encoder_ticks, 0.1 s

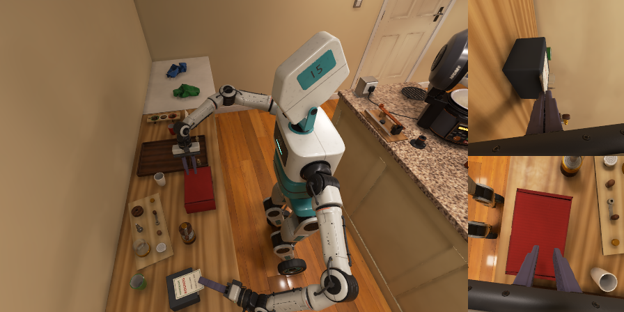R joints 102 19 -108 66 -66 76 -51, 570 -92 167, -1 17 -98, 100 5 0, 30. L joints 28 78 -73 83 50 42 -62, 531 416 82, 88 -46 -13, 17 4 99, 0. Torso joints 379. Base. Camera 399 682 1090, -5 -68 -73, -99 11 -3
3206,2270,819,2796,1296,2911,1467,30,2364,2932,1215,2995,2619,2523,1343,0,379,0,0,2048

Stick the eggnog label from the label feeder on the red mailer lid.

3205,2269,819,2794,1296,2911,1467,30,2365,2932,1214,2994,2617,2520,1347,0,379,0,0,2048
